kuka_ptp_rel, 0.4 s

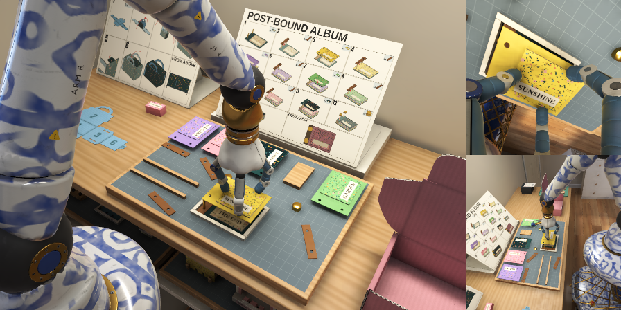R joints 0 24 -11 121 8 35 74, 441 -64 87, 0 0 -100, -1 -100 0, 64, tips 0 -38 146, 36 19 147, -36 19 146. Torso joints 530. Base. Camera -47 -367 658, 65 43 -63, 55 -83 0

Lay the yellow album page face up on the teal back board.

PTP_REL {A1 -1.10, A2 -0.44, A3 0.04, A4 1.09, A5 -0.04, A6 -0.67, A7 1.09}
GRIP(49.1)
